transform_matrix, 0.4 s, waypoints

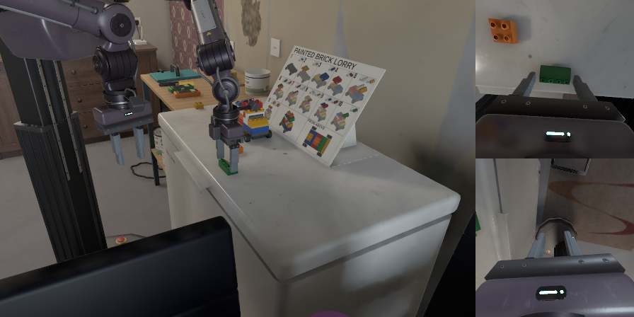R 362 -230 123, 0 0 -100, -51 -86 0, 38. L 516 -17 29, 0 0 -100, 70 -71 -1, 77. Base. Camera 802 -813 475, -27 84 -46, 95 31 0
right matrix: 0.863 -0.505 0.004 0.362 -0.505 -0.863 -0.003 -0.230 0.005 0.001 -1.000 0.123; gripper: 0.038
left matrix: 0.715 0.699 -0.003 0.516 0.699 -0.715 0.004 -0.017 0.001 -0.005 -1.000 0.029; gripper: 0.077
base: 0.000 0.000 0.000

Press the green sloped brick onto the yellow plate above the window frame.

right matrix: 0.864 -0.503 0.003 0.362 -0.503 -0.864 -0.002 -0.231 0.003 0.000 -1.000 0.122
left matrix: 0.715 0.699 0.004 0.515 0.699 -0.715 -0.003 -0.017 0.001 0.005 -1.000 0.018; gripper: 0.052
